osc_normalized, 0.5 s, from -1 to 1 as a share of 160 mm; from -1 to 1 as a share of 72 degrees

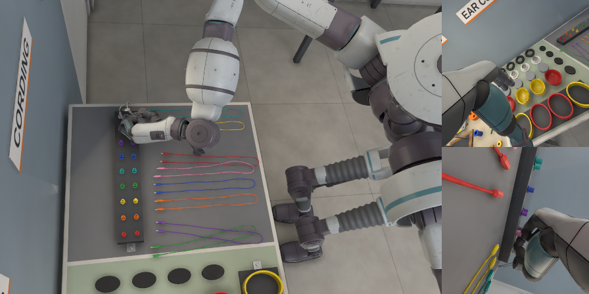R 808 -193 35, 40 -83 -38, 90 43 1, 0, tips 21 56 129, 27 69 136, 9 56 79. L 434 518 253, 0 0 -100, -100 0 0, 119, tips 21 14 152, 30 -130 154, 6 -130 154. Base. Camera 805 437 1068, -22 -44 -87, -98 11 19

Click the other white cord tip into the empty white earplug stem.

[0.001, 0.013, 0.049, 0.005, -0.002, 0.002, 1.00, -0.012, -0.047, 0.039, -0.008, 0.044, 0.046, 0.000, 0.006, -0.012, 0.000, 0.000, 0.000, 0.000, 0.000, 0.000, -1.00, 0.000, 0.000, 0.000, 0.000, 0.000, 0.000, 0.000, 0.000, 0.000, 0.000, 0.000, 0.000]
